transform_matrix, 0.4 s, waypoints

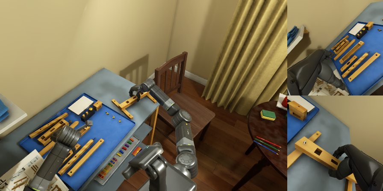R 673 -467 44, -1 0 -100, 100 -3 -1, 46, tips 15 16 124, 23 77 126, 6 78 126, -10 40 63, -22 40 57. L 528 124 256, 0 0 -100, -100 0 0, 96, tips 15 12 123, 21 -106 124, 4 -106 125, -13 -107 122, -28 -104 102. Base. Camera -45 275 1137, 45 -53 -72, -71 -70 7
right matrix: 0.034 0.999 -0.007 0.673 0.999 -0.034 -0.002 -0.467 -0.003 -0.007 -1.000 0.044; gripper: 0.046; thumb: 0.015 0.016 0.124; index: 0.023 0.077 0.126; middle: 0.006 0.078 0.126; ring: -0.010 0.040 0.063; little: -0.022 0.040 0.057
left matrix: 0.000 -1.000 -0.002 0.528 -1.000 0.000 0.001 0.124 -0.001 0.002 -1.000 0.256; gripper: 0.096; thumb: 0.015 0.012 0.123; index: 0.021 -0.106 0.124; middle: 0.004 -0.106 0.125; ring: -0.013 -0.107 0.122; little: -0.028 -0.104 0.102
base: 0.000 0.000 0.000

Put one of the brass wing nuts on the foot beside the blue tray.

right matrix: 0.033 0.999 -0.007 0.654 0.999 -0.033 -0.002 -0.466 -0.003 -0.007 -1.000 0.098; thumb: 0.015 0.017 0.125; index: 0.023 0.078 0.125; ring: -0.010 0.040 0.065; little: -0.021 0.039 0.059
left matrix: 0.000 -1.000 -0.003 0.529 -1.000 0.000 -0.001 0.123 0.001 0.003 -1.000 0.256
